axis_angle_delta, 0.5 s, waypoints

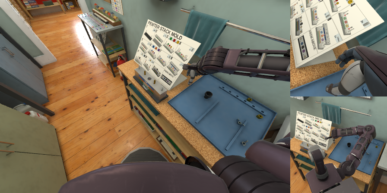R 483 -248 145, 1 1 -100, 96 -27 1, 49, tips 13 8 104, 20 70 105, 6 70 105, -8 33 56, -18 32 50. Base. Camera 122 -5 507, 57 -2 -82, -3 -100 0

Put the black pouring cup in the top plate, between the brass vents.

position: -2.1 -11.2 -5.4; rotation: -0.03 0.13 0.99 5.6; gripper: 4.9; thumb: 0.0 0.0 0.0; index: 0.0 0.0 0.0; middle: 0.0 0.0 0.0; ring: 0.0 0.0 0.0; little: 0.0 0.0 -0.1
base: 0.0 0.0 0.0
